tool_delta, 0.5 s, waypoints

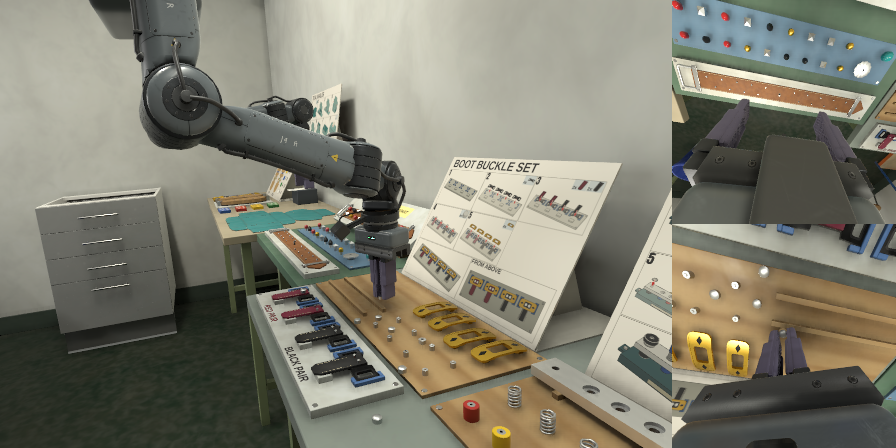R 71 290 774, 0 100 0, -66 0 75, 11. L -103 128 1284, 0 100 0, 33 0 -94, 94. Base. Camera 1130, -1 20 98, 100 7 0

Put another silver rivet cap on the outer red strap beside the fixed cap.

R544610481500500414490 L500500500 B500500500
